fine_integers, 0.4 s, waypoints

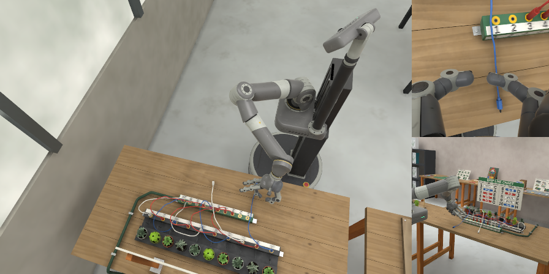R 139 574 90, 18 43 -88, 98 -19 10, 20, tips 0 -23 158, 30 124 157, 0 21 160, -30 125 157. Base. Camera 185 1044 1547, 22 -45 -86, -95 -29 -9
13906,57396,9030,-21830,-18390,-6280,2005,0,-2280,15812,3035,12442,15692,0,2055,16008,-3034,12473,15676,0,0,0

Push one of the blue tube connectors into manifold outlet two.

18635,49186,6941,-22407,-21732,-701,1981,0,-2348,15823,3034,12368,15735,0,2042,16015,-3034,12480,15668,6,0,-3
